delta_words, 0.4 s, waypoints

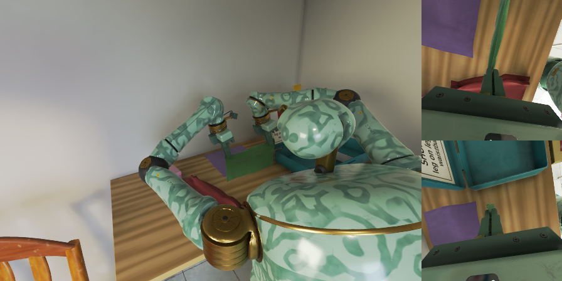R 233 391 828, 32 94 15, 42 0 -91, 2. L 39 386 737, 24 96 12, 42 0 -91, 2. Base. Camera 544, -3 40 92, 100 8 0

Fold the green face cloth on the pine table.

R left 1 down 1 away 6 tipaway 0 close 2 L left 1 down 2 away 6 tipaway 0 close 2 B500500500
